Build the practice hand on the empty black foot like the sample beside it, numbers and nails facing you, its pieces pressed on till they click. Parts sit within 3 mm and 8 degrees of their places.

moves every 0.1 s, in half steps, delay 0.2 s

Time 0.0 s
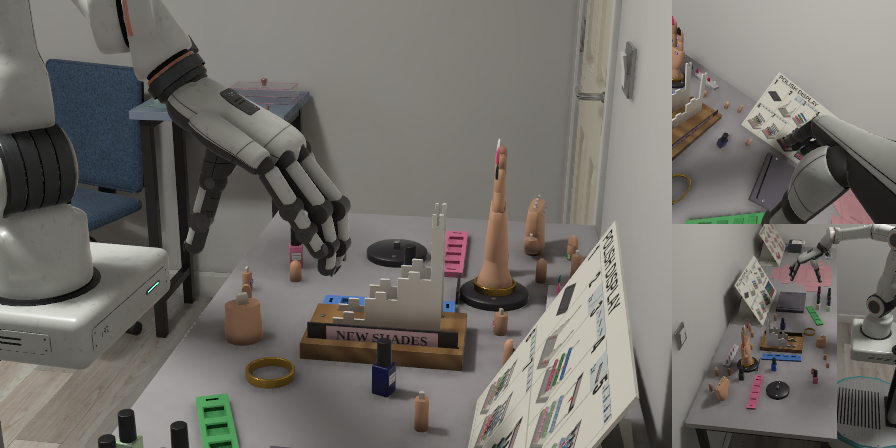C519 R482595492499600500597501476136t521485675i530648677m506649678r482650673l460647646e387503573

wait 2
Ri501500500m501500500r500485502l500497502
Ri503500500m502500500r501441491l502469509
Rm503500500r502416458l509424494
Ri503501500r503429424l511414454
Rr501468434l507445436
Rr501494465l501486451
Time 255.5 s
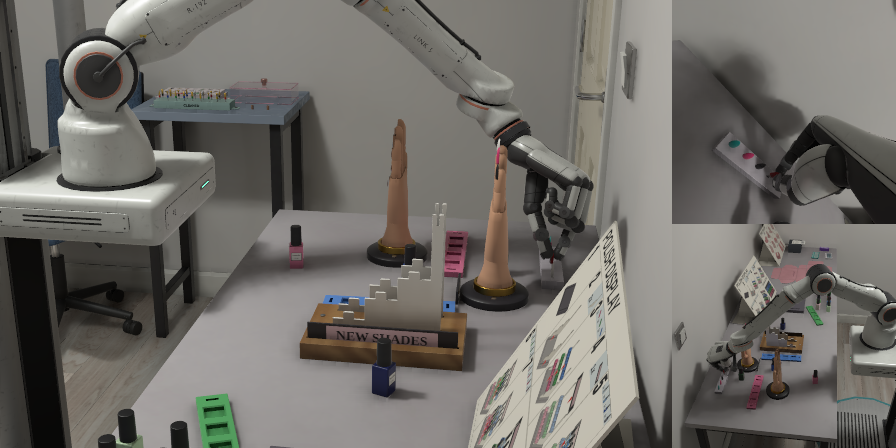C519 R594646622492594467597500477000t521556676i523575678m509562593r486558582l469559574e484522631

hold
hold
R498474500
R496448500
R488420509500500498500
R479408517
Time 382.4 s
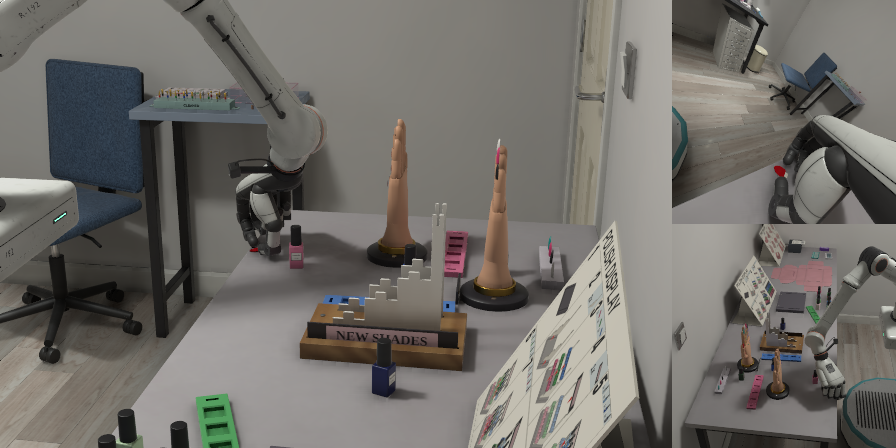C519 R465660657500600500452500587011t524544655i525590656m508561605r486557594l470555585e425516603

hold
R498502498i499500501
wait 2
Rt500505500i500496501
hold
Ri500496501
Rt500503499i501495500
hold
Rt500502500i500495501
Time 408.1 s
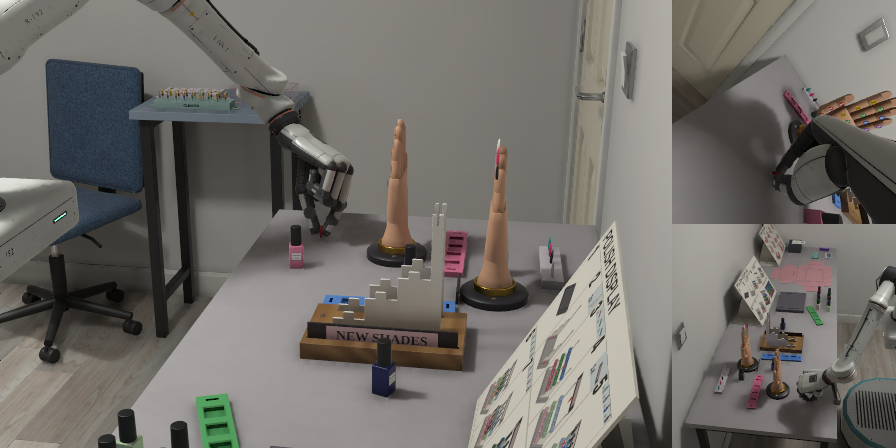C519 R493652670491595469597502478000t522557676i524577678m509564589r485561579l469559572e411525631

hold
hold
hold
R498500498
hold
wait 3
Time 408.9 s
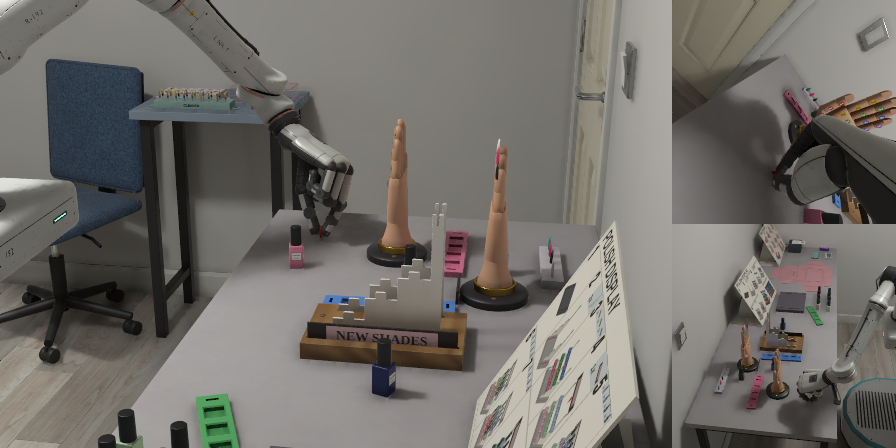C519 R493652670491595469597502478000t522557676i524577678m509564589r485561579l469559572e411525631

R498500500
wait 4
R498500498
hold
hold
hold
R498498498
hold
hold
Rt501503499i500495498
Rt501500500i500499500
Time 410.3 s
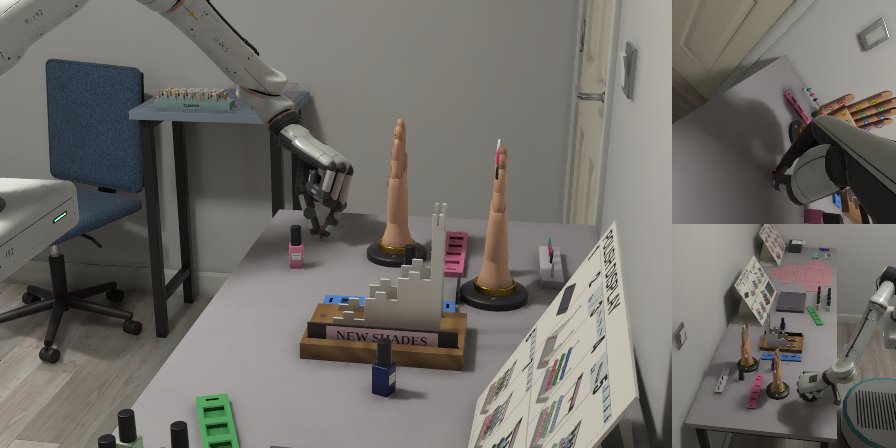C519 R493652670491595469597502478000t522557676i524577678m509564589r485561579l469559572e411525632

Rt500499500i500501500
hold
hold
R498496498
R498494498
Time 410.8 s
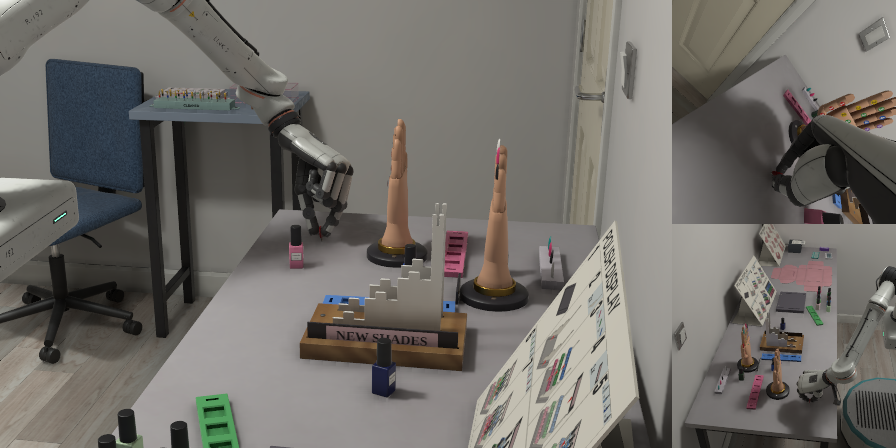C519 R493652670491595469597502478000t522555676i524579678m509564589r485561579l469559572e411525632

R498492498
R498492498
R498492500
R498494500r501500500l499500500
R500494500
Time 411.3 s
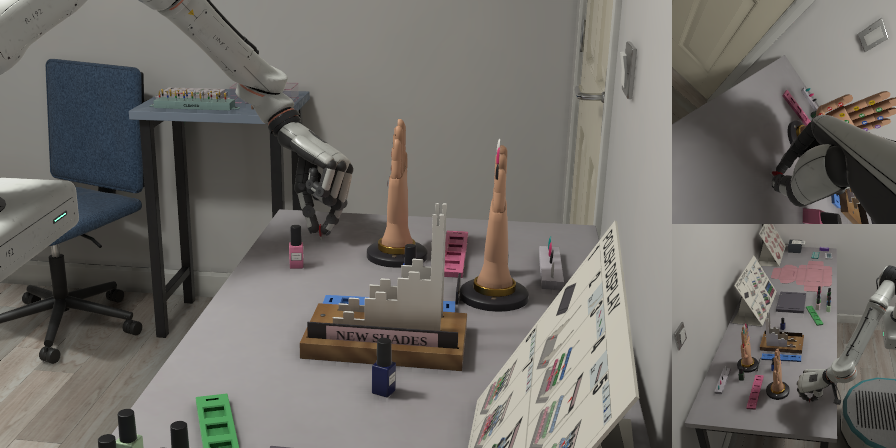C519 R493651670491595469597502478000t522555676i524579678m509564589r485561579l469559572e410524631

R500492498
R498494498
Rr499500500l501500500
Rt501501499
hold
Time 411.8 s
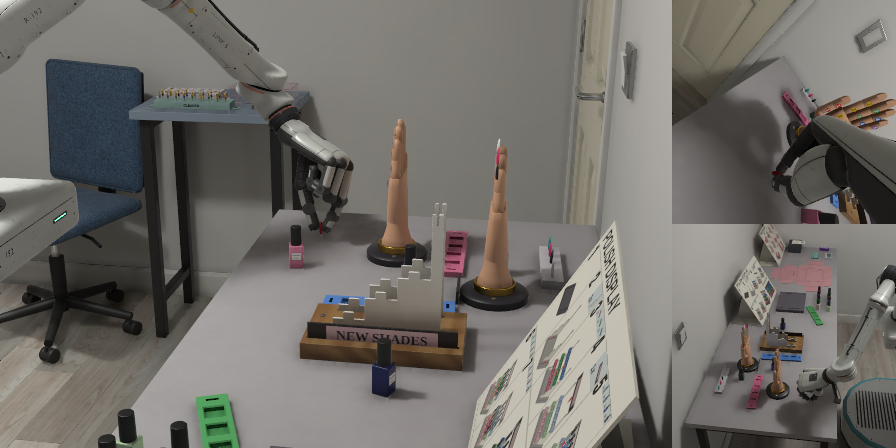C519 R493650670491595469597502478000t522555676i524579678m509564589r486560579l468559572e410524631

hold
hold
Rt500501500
hold
R500500498i500499499
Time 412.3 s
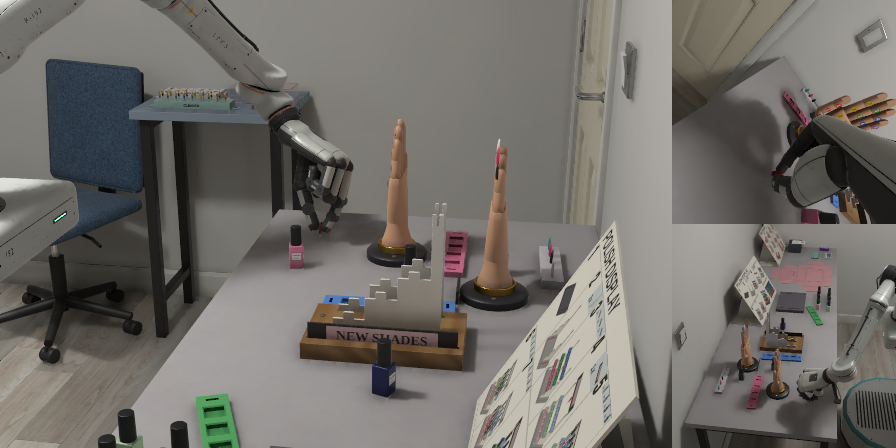C519 R493650670491595469597502478000t523555676i524579678m509564589r486560579l468559572e410524631

R500504498t500501500
R498504498
R498502500t499498501i499502500m500498508r500498506l502497506
R498502500t499502499i500498499m500498515r500497513l502496511
Rt500506498i501494498m500499510r500498509l502498507
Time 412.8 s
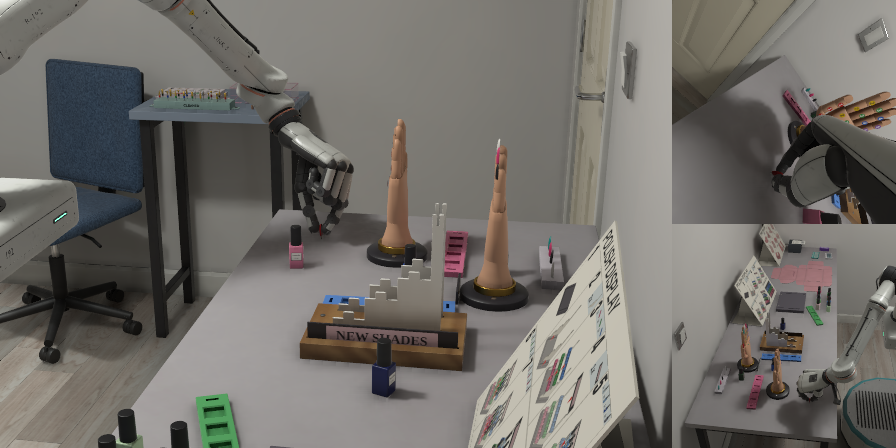C519 R493651670491595469597502478000t522555676i523579678m509563591r486560581l468559574e410524631

Rt500508497i501491497m500501499r500501500l501501499
Ri501493498m500500495r500500496l501501496
R498498498m500500496r500501496l501501497
Rm500500496r500501496l500501497
Rt500504499i500496499m500500498r500501498l500500498
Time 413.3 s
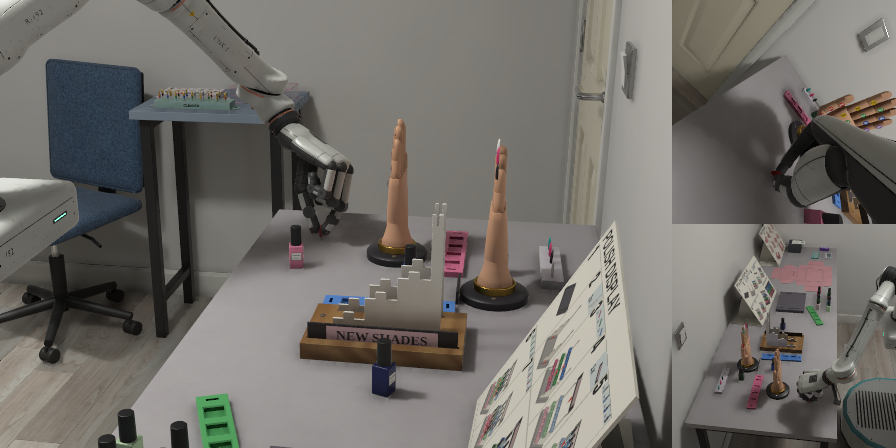C519 R493652670491595469597502478000t522556675i523577677m509562597r486558586l470557578e410525632

Rt500501500i500499500m500500501r500500501l500499501
Rt500499500i500500499l500499502
Rt500501500i500500499r500499502
Rt500501500
Ri500499500
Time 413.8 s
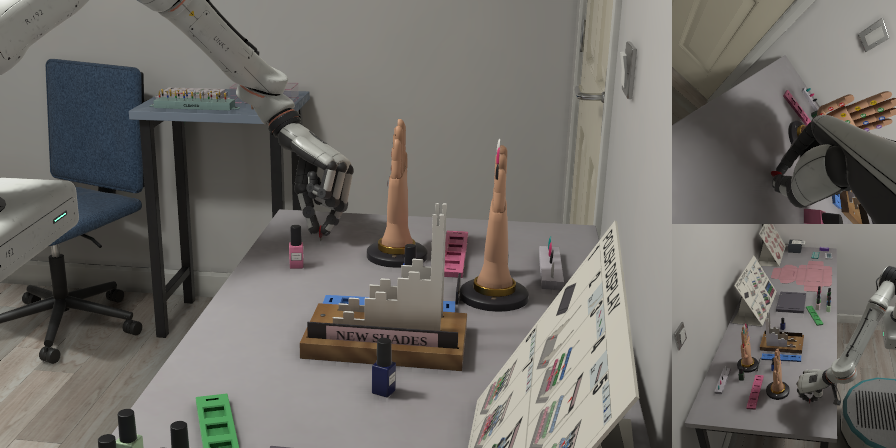C519 R493652670491595469597502478000t522555676i523578677m509563597r486558586l469557578e410525632

hold
Ri500499500
Rt500500499i500501500
hold
Rt500499499
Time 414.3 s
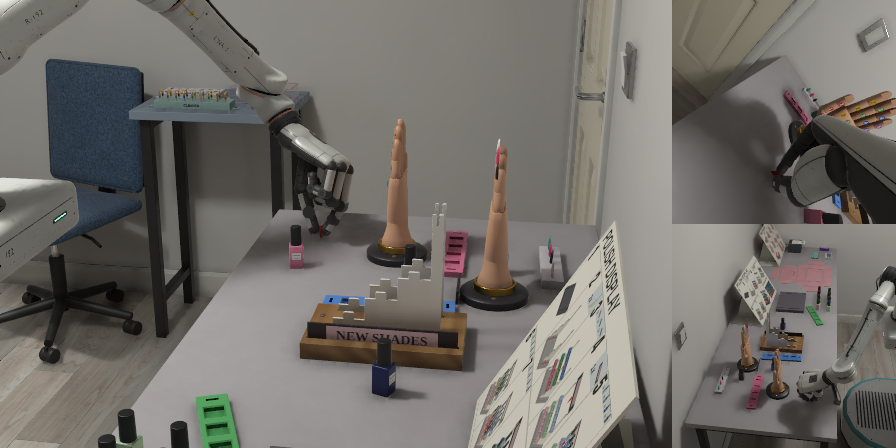C519 R493652670491595469597502478000t522555676i523578677m509563597r486558586l469557578e410525632

hold
hold
hold
R498496498
R498494498
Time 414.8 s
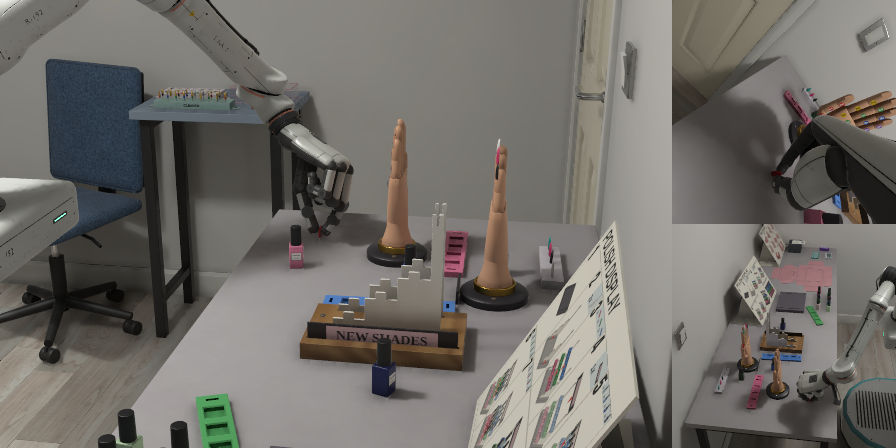C519 R493652670491595469597502478000t521554675i523578677m509563597r486558586l469557578e410525632

R498494500
R498494500
R498494500
R500492500
hold
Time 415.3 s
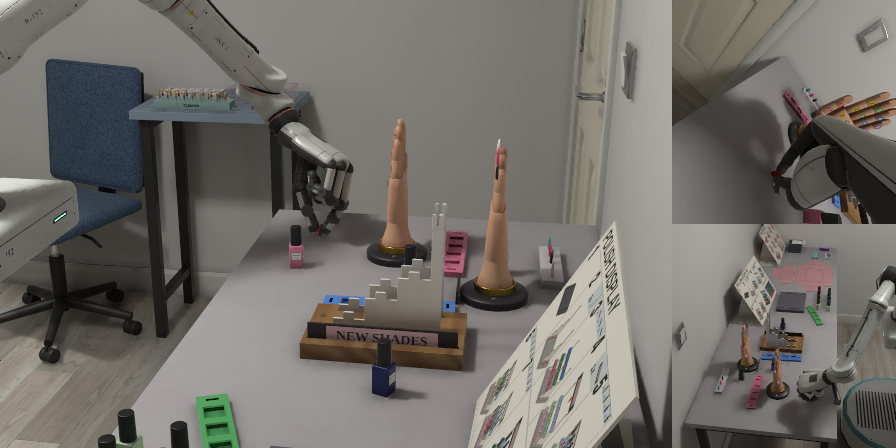C519 R493651670491595469597502478000t521554675i523578677m509563597r486558586l469557578e410524631

hold
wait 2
R498496498
R498494498
R498494498
hold
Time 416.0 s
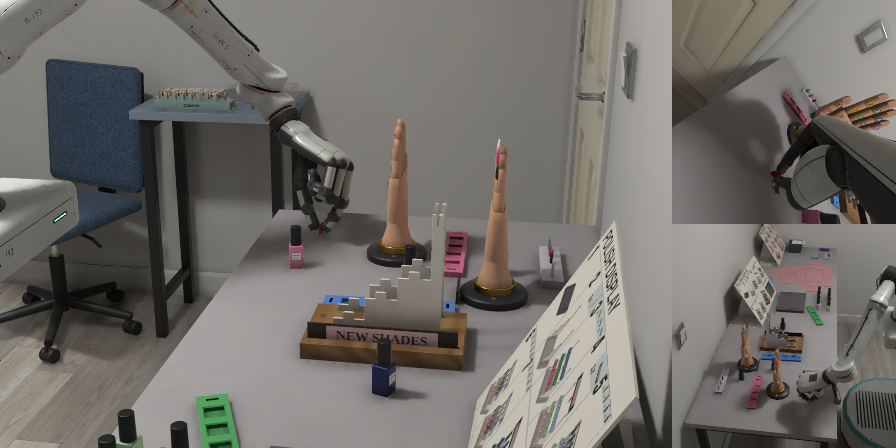C519 R493650670491595469597502478000t521554675i523578677m509563597r486558586l469557578e410524631

hold
R498500498
R498502498
R498504498
R498502498
R498502498
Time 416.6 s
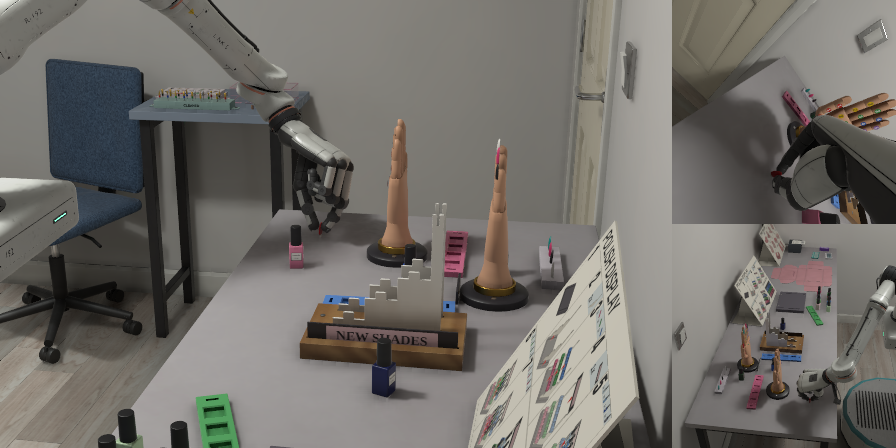C519 R493651670491595469597502478000t521554675i523578677m509563597r486558586l469557578e410524631

hold
hold
hold
Rt500499501i499502500
hold
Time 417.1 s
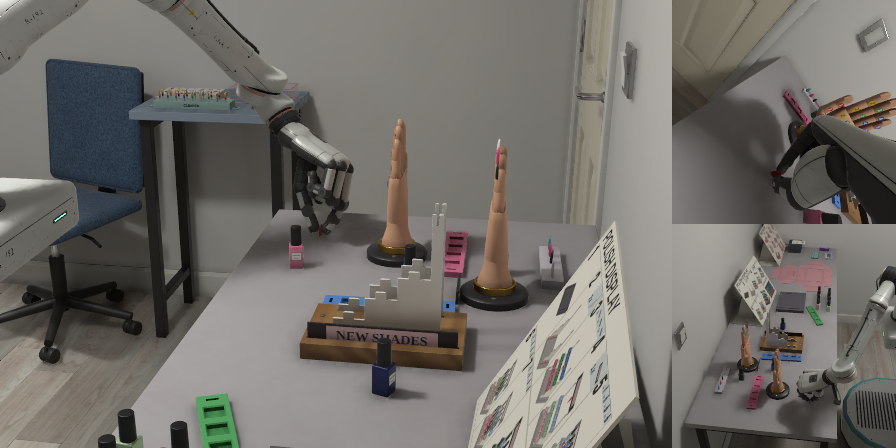C519 R493651670491595469597502478000t521554675i523578677m509563597r486558586l469557578e410524632

Rt500497501i499503501m500500503r500500502l501500502
Rt500497501i499503501r500500503l501499503
Rt500496501i499503501m500500503r500499506l501499505
Ri500502500m500500503r500499504
Ri500502500m499500503r500500503
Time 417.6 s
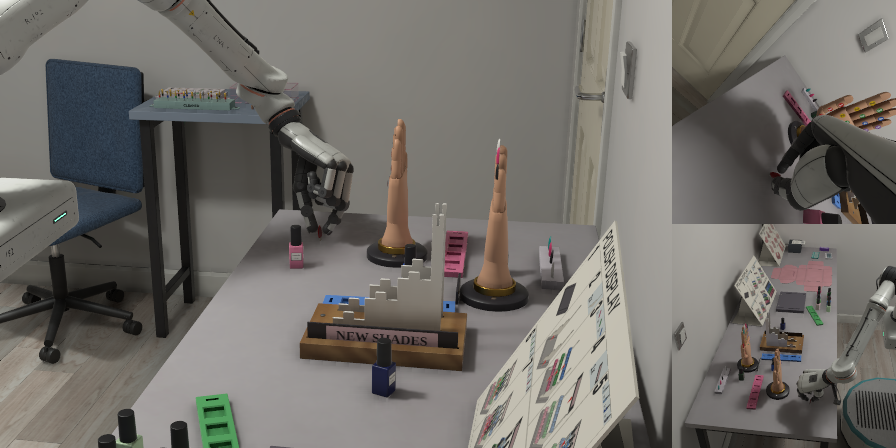C519 R493651670491595469597502478000t521551676i522582678m509563600r486558590l470556581e410524632

Rm499500503r500500502l500500502
Rm500500503
hold
Rm500499502
hold
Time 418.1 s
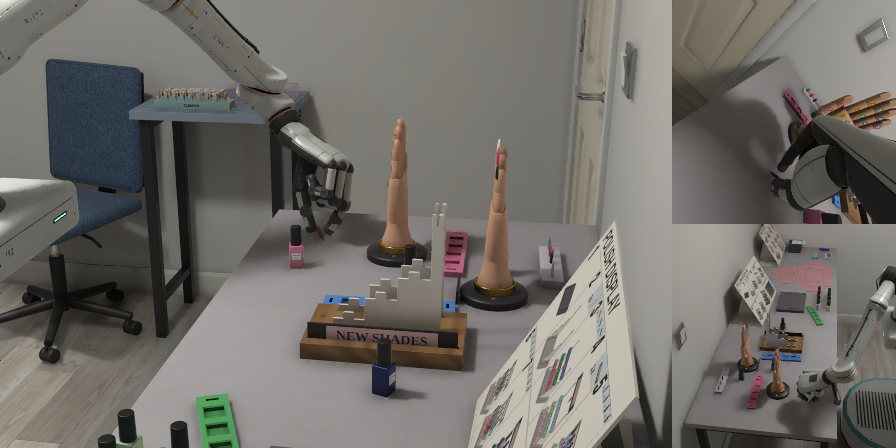C519 R493651670491595469597502478003t521549677i523584678m509562605r486557594l470555584e410524632

hold
hold
R498496500
R498494500
hold
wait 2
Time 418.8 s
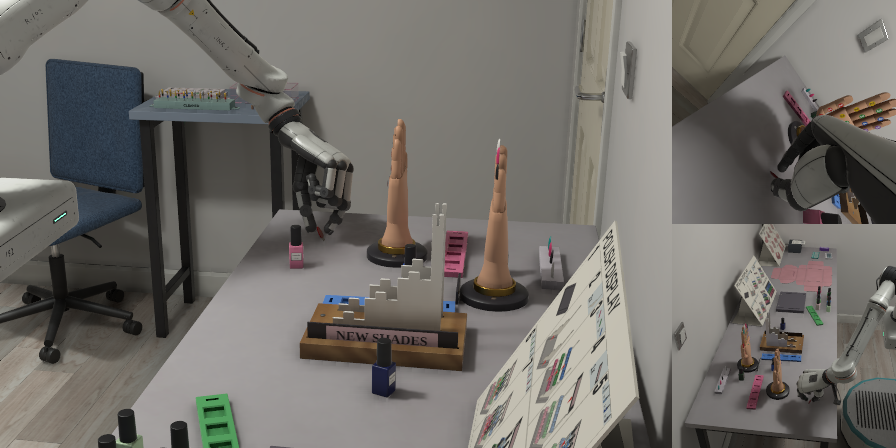C519 R493651671491595469597502478002t521549677i523584678m509562606r486557594l470555584e410524632

R500496498
R502496498
R504496500
R504496498
R502496498
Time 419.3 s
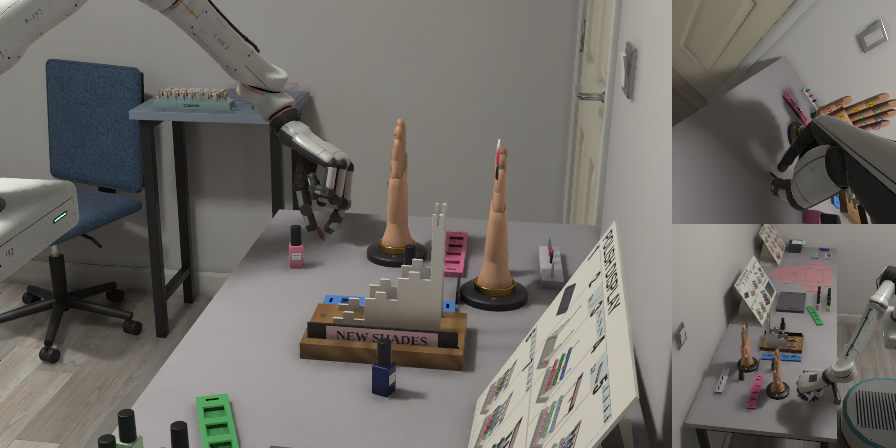C519 R494651671491595469597502478002t521549677i523584678m509562606r486557594l470555584e410525631

R502496498
R502496498
R502496498
hold
hold
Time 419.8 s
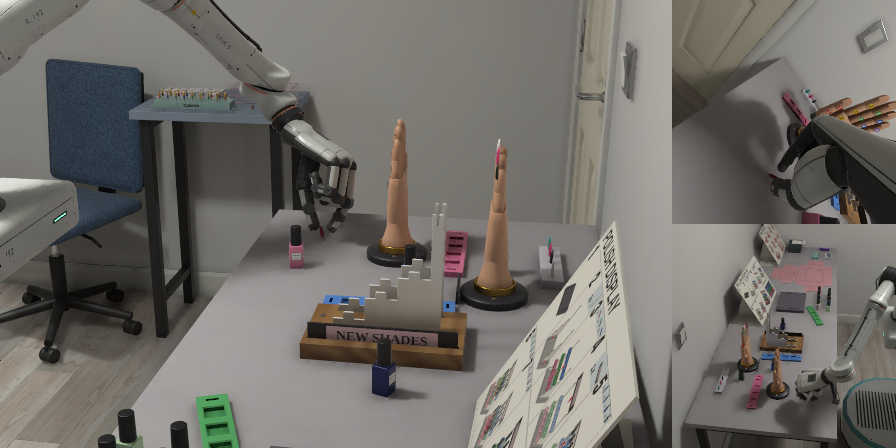C519 R495650671491595469597502478002t521549677i523584678m509562606r486557594l470555584e411525631

hold
R500498498
R502498498
R502498498
R502498498
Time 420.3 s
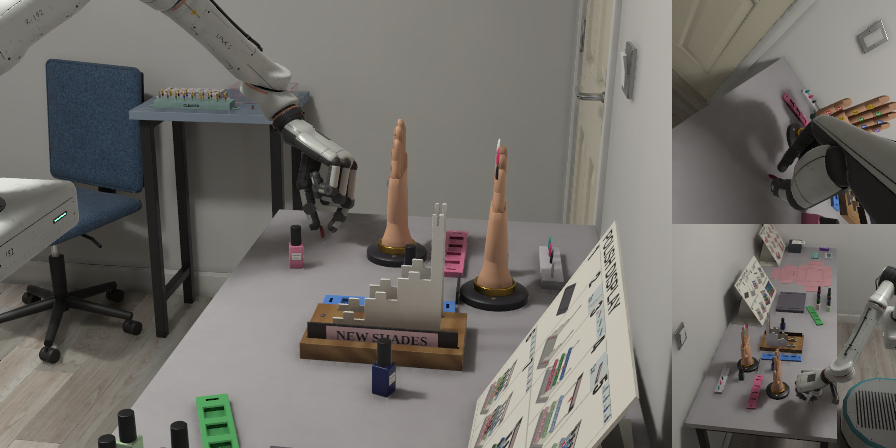C519 R495650671491595469597502478002t521549677i523584678m509562606r486557594l470555584e411525631

hold
R500500498
R498502498
hold
R498500498
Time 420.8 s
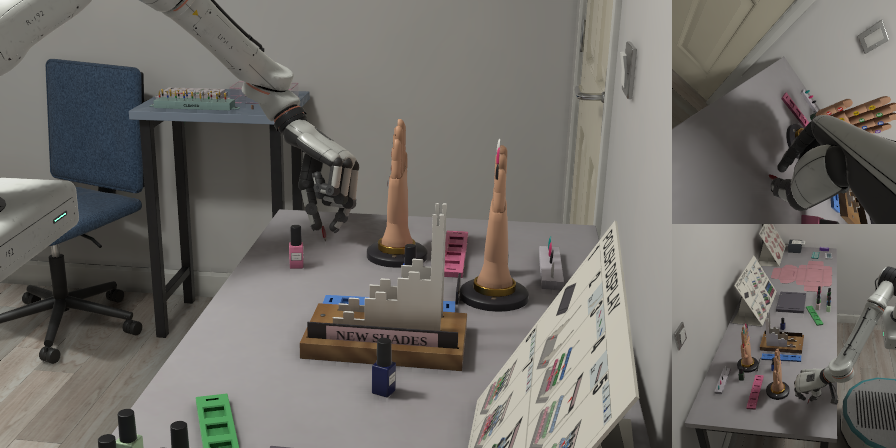C519 R496650670491595469597502478002t521549677i523584678m509562606r486557594l470555584e411526631

hold
hold
hold
Rt500506500i500496500
R500498498
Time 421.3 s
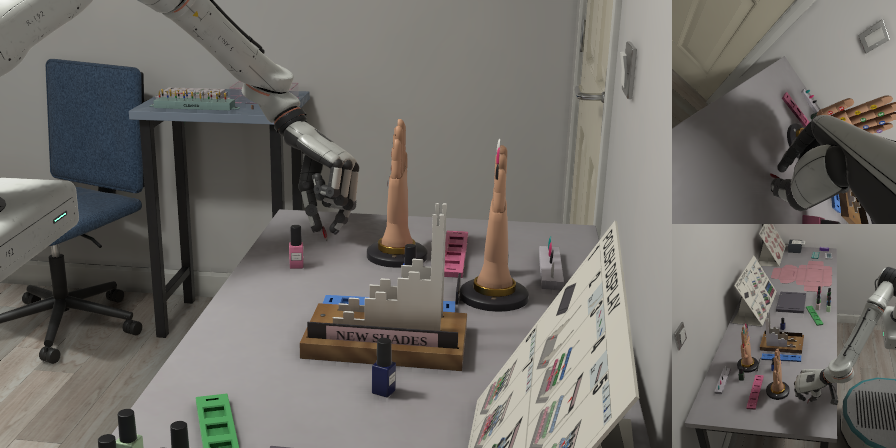C519 R496651670491595469597502478002t521549677i523584678m509562606r486557594l470555584e411526631

Ri500496500
Rt500505500i500496500
Rt500505500i501496500
Ri501495500
Rt500502499i500498499
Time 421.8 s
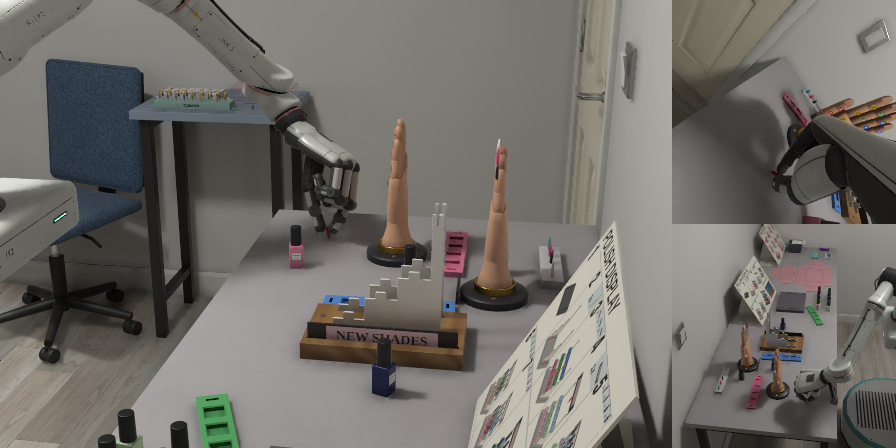C519 R496651670491595469597502478000t521557677i523579678m509562606r486557594l470555584e412526631

Rt501505498i501494498m500500497r500500498l501500498
Rt501510496i501491496m500499495r500500496l501501496
Rr500500496
Rt501510497i502490497m500500495r500500496l501501496
Rt501509497m500500495r500500496l501501497
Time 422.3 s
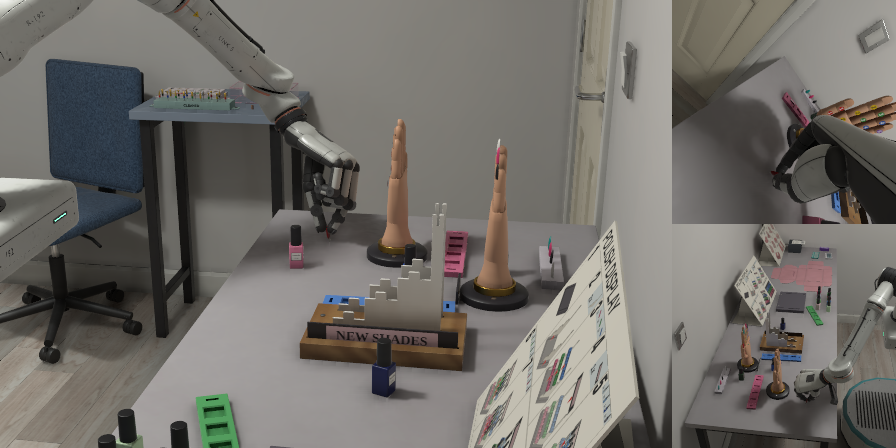C519 R496651670491595469597502478000t522558676i523577678m509561602r486557591l470556582e412526631

Rr500500496l501501497
Rm500500496r499501496l500501497
Rm500500496r499501496l500500497
Rm500500496r499501496l500501497
Rm500500496r500501496l500501497
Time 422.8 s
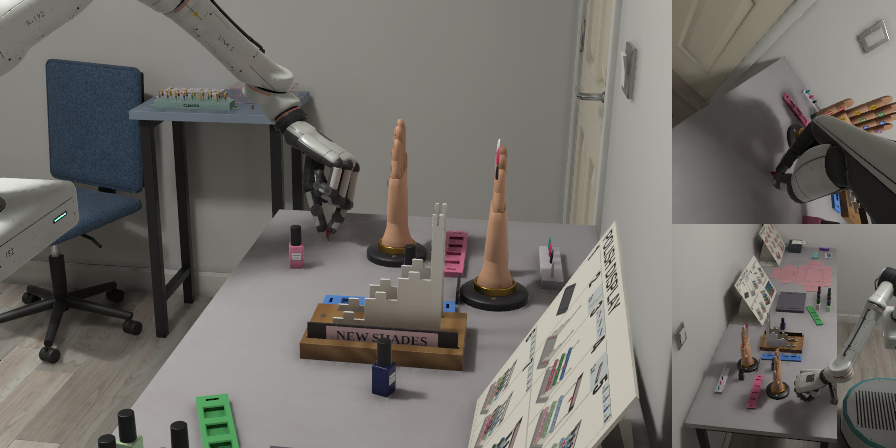C519 R496651670491595469597502478000t522558676i524577678m509561595r486558584l470558576e412526631

hold
Rm500501497r500502498l500501498
hold
Rm500502498r499502499
hold
hold
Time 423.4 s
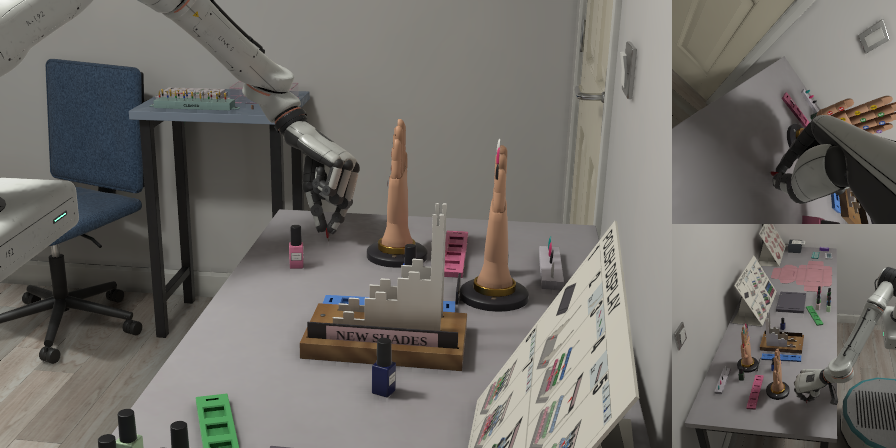C519 R496651670491595469597502478000t522558676i524577678m509564589r485560580l469560572e412526631

R500496498
R500492498
R498486498
R498482498
R498478500
R498476500
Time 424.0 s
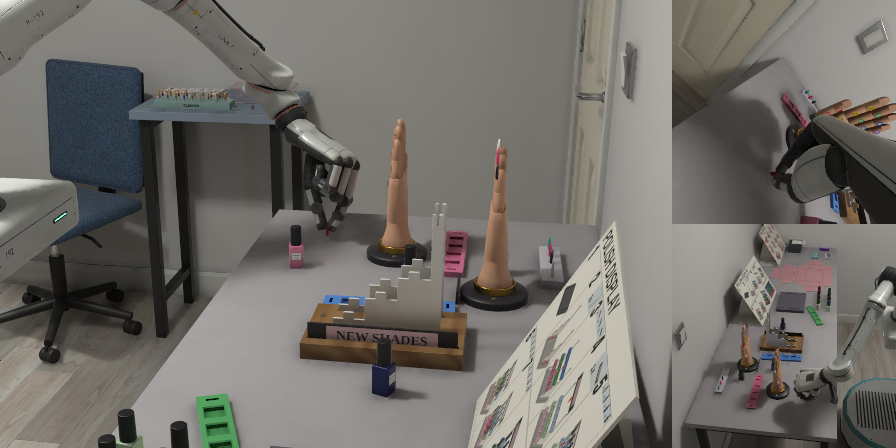C519 R496648670491595469597502478000t522558676i524577678m509564589r485560580l469560572e411525631

R498478498
R498486498
R498492498
hold
hold
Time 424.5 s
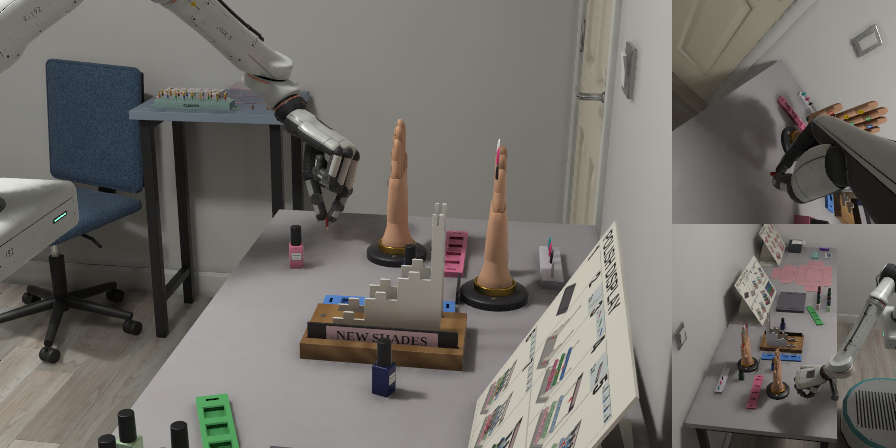C519 R496645670491595469597502478000t522558676i524577678m509564589r485560580l469560572e410522630

hold
R498476498
R498454498
R498428498
R496416496
R498404498
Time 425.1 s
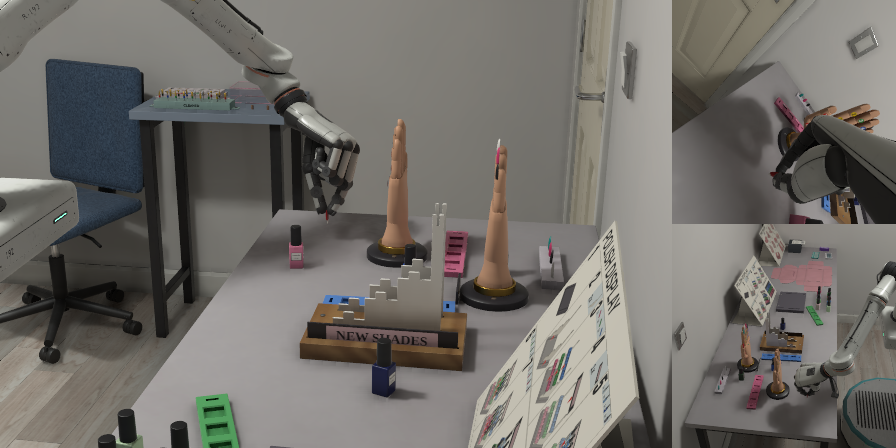C519 R496636670491595469597502478000t522558676i524577678m509564589r485560580l469560572e408518628

R498402498
R506404498t502509497r500501499
R518406495498500498500
R538418492496500496500
R558428491496500492500
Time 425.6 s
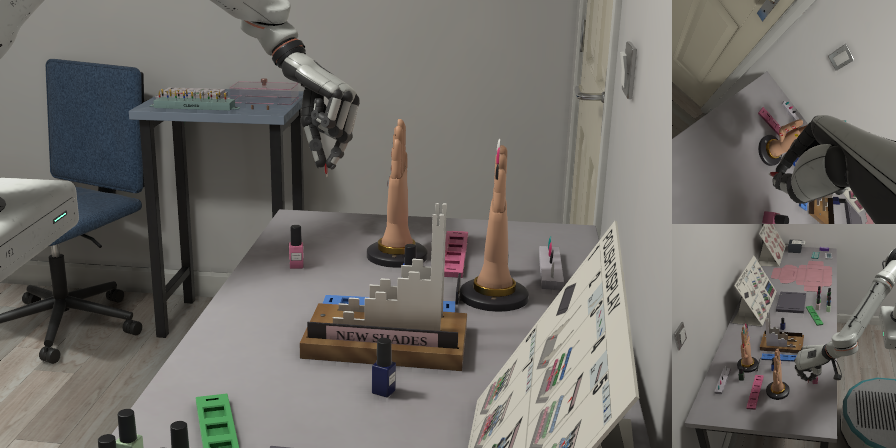C519 R497613670491595469597502478000t522558676i524577678m509564589r486561579l469560572e404508622

R572444491496500490500
R580456488496500490500
R581478486495500488500
R580498488497500488500
R558518491498500490500
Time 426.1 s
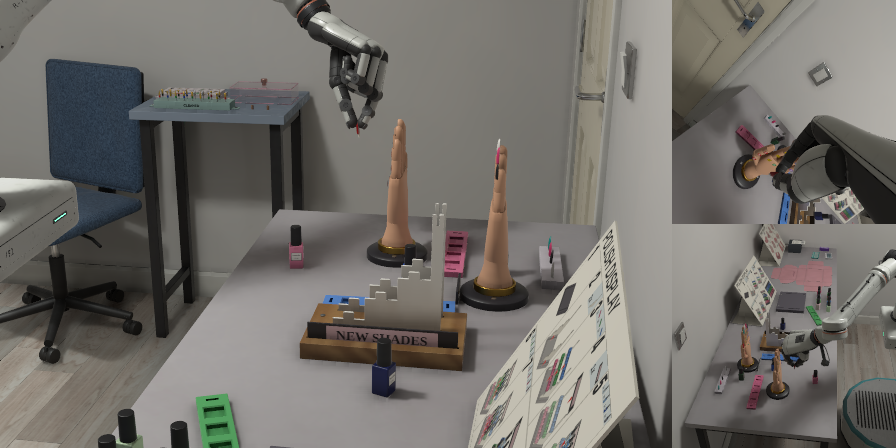C519 R516597668498594466597494478000t522558676i524577678m509564589r486561579l469560572e411515623

R536526494498498492500
R514520497
hold
R498500498
hold
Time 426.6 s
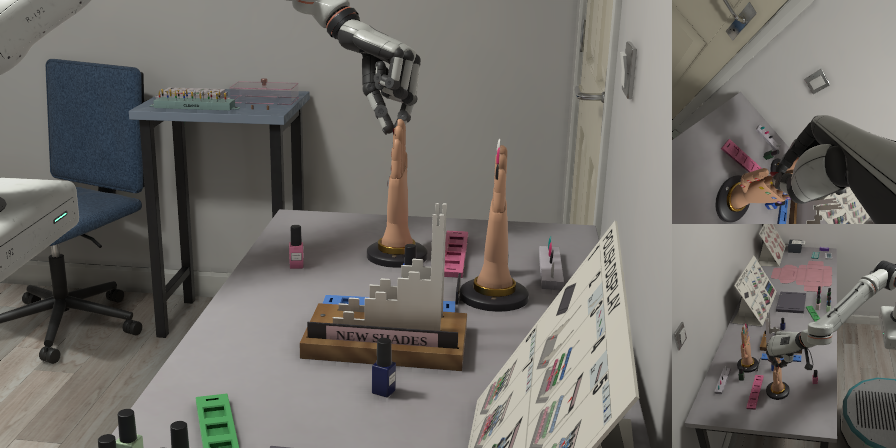C519 R528602666504593464597488478000t522558676i524577678m509564589r486561579l469560572e416522624

hold
hold
hold
R500506494
R502516490500502500500
R502520492
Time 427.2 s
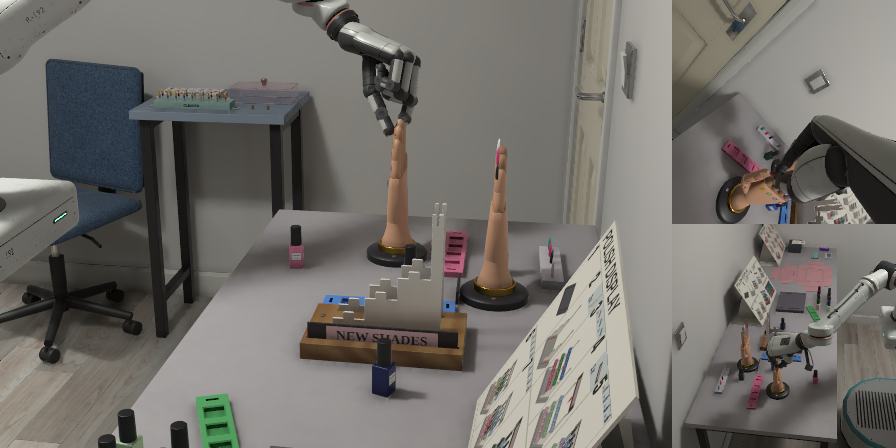C519 R528602666504593464597487479000t522558676i524577678m509564589r486561579l469560572e416522624

R500514496
R502510498
R504508498
R502504498
R498500498
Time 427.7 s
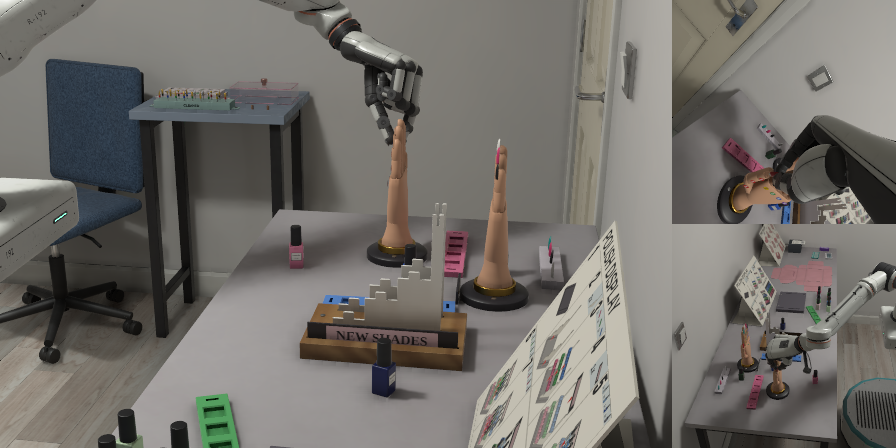C519 R529607665503593464597488478000t522558676i524577678m509564589r486561579l469560572e417525625

R498498498
hold
hold
hold
R494500498499500488500
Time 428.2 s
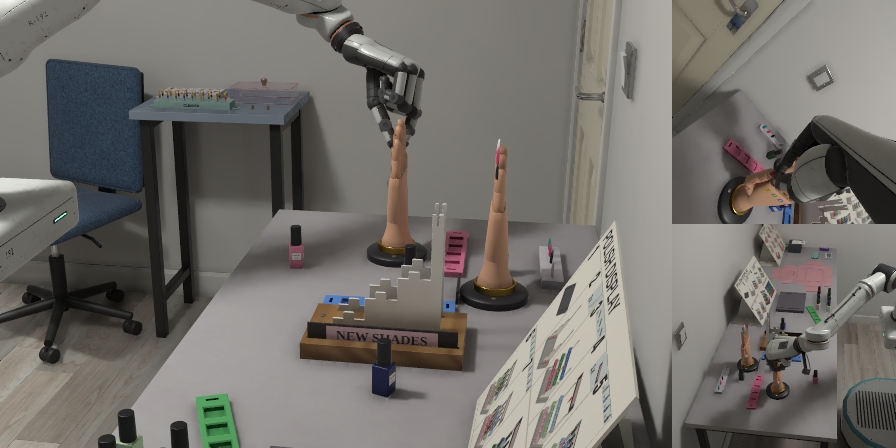C519 R529608665504593464597488478000t522558676i524577678m509564589r486561579l469560572e417525625

R492502498497500476500
R490500498495500470500
R492500498495500474500
R494500498497500484500t503509497
hold
